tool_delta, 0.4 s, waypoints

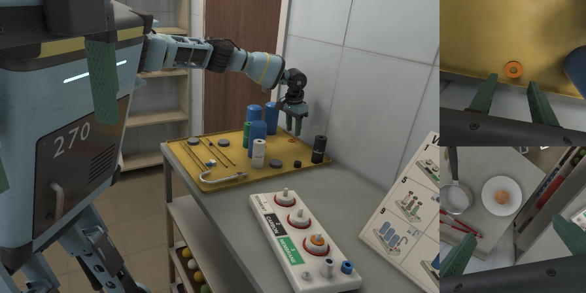R -120 104 222, 0 100 0, 30 0 96, 110. L 310 485 1146, 12 99 6, -43 0 90, 44. Base. Camera 536, 2 44 90, 100 -4 0

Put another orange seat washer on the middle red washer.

R500500500 L505500531 B500500500
